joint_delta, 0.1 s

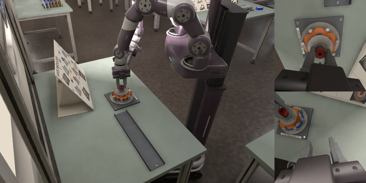R joints 1 20 47 112 -45 -34 1, 405 -102 130, 41 40 -82, 70 -72 0, 46. L joints -16 34 34 91 0 20 115, 422 86 96, 0 0 -100, 99 16 0, 29. Torso joints 801. Base. Camera 424 1050 804, -8 -79 -61, -100 8 2

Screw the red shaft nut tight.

L500501501499498500227491 B500500500
